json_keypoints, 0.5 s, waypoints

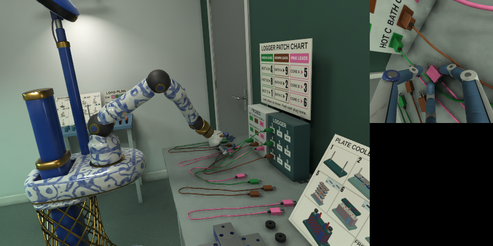R 671 70 22, 68 8 -72, -72 -9 -69, 39, tips 0 -28 146, 24 13 146, -23 11 145. Base. Camera 257 -1191 547, 14 95 -26, 98 -18 -10
{"arm": {"points": [588.5, 60.4, 108.9, 691.7, 72.9, 42.2, 649.6, 67.8, 1.9], "thumb": [0.0, -28.1, 146.1], "index": [24.3, 13.2, 146.3], "middle": [-23.4, 11.4, 145.2]}, "base": [0.0, 0.0, 0.000]}

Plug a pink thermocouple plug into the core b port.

{"arm": {"points": [589.7, 60.1, 105.4, 686.0, 71.2, 32.0, 658.2, 67.8, 5.3], "thumb": [0.0, -19.8, 145.4], "index": [15.4, 9.1, 144.9], "middle": [-18.0, 10.4, 145.0]}, "base": [0.2, 0.0, 0.000]}
